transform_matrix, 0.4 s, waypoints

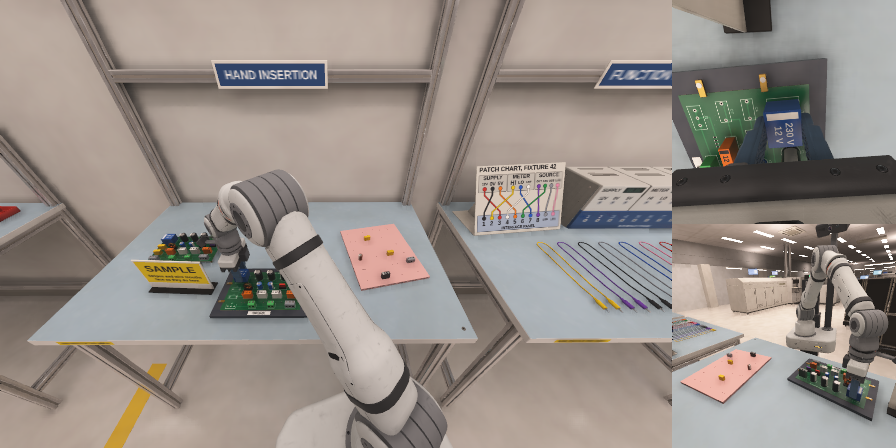R 589 286 46, 0 0 -100, 96 -29 0, 35. Base. Head -17 38. Camera 6 124 658, 75 -24 -61, -30 -95 0
matrix: 0.294 0.956 0.004 0.589 0.956 -0.294 0.002 0.286 0.003 0.004 -1.000 0.046; gripper: 0.035
base: 0.000 0.000 0.000
head: -0.304 0.660

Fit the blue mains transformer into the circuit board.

matrix: 0.294 0.956 0.004 0.588 0.956 -0.294 0.002 0.286 0.003 0.004 -1.000 0.039; gripper: 0.000
